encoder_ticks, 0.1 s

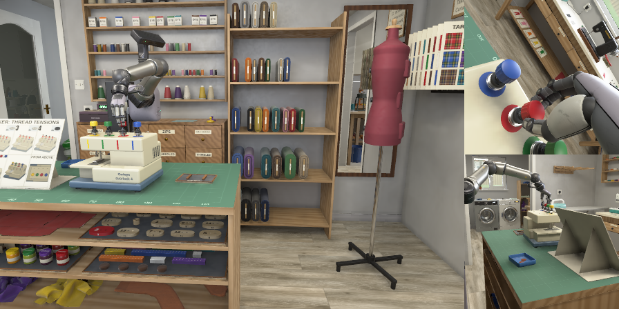R joints 131 30 -91 85 78 -46 -44, 196 -694 259, 1 1 -100, 19 -98 -1, 19, tips 12 24 104, 20 56 106, 5 56 105, -9 36 47. Torso joints 791. Base. Camera 722 -1871 388, -7 98 -21, 100 8 0
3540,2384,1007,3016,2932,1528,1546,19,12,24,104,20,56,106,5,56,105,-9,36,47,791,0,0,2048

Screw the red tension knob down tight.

3314,2352,957,2972,2831,1457,2088,5,16,38,100,19,47,103,5,49,102,-9,36,47,792,0,0,2048
